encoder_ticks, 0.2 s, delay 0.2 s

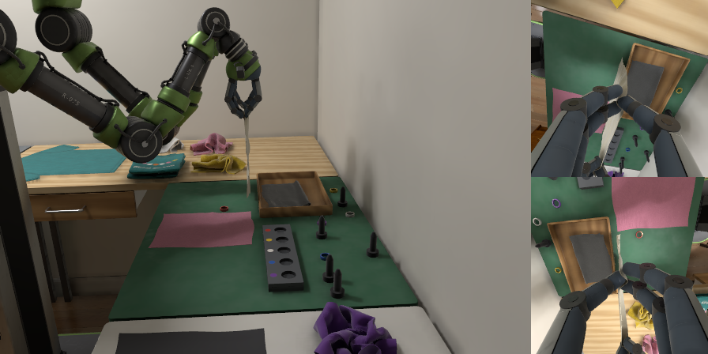R joints -32 42 103 -21 -108 -161, 587 48 277, 0 0 -100, -100 0 0, 0, tips 0 -1 144, 12 12 144, -12 6 147. L joints -5 35 118 -9 -114 -172, 587 194 278, 0 -1 -100, 99 16 0, 0, tips 0 5 146, 12 -5 148, -12 -4 147. Torso joints 554. Base. Camera 589 -1149 509, 4 94 -33, 100 -5 -2
1686,2527,3216,1808,822,214,0,0,-1,144,12,12,144,-12,6,147,1993,2451,3392,1941,753,85,0,0,5,146,12,-5,148,-12,-4,147,554,0,0,2048

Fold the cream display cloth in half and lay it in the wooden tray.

1682,2521,3227,1805,814,213,0,0,9,139,12,10,143,-12,-7,141,1993,2445,3404,1940,745,84,0,0,-10,138,12,9,141,-12,9,141,554,0,0,2048
